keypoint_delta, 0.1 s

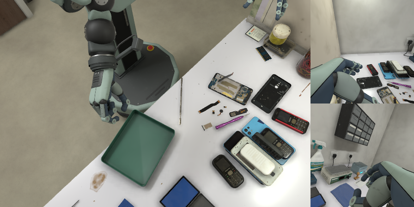R -116 518 203, 39 76 -51, -39 -37 -84, 12, tips 14 21 90, 15 55 91, 6 37 63, -8 34 56. L 282 564 552, -39 66 -65, -86 -1 50, 81, tips 13 10 103, 18 -89 104, 3 -89 105, -11 -90 102. Camera 803, -6 91 41, 100 7 0

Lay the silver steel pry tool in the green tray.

R512514502508494499519494506t500500501i500501500m499500500r499500500 L500500500500500500500500500
